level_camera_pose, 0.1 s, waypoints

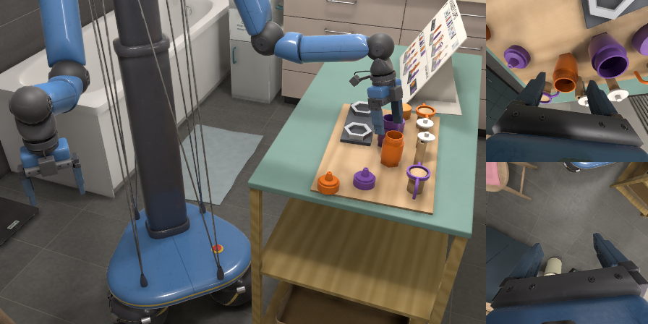R -431 705 888, 0 100 0, 93 0 37, 94. L 396 760 1239, 19 96 -22, 75 0 66, 77. Base. Camera 886, -1 58 82, 100 2 0
R392676472500600500593500537094 L599690560519596478575500566077 B500500500

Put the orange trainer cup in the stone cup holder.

L600694558518596478576500565077
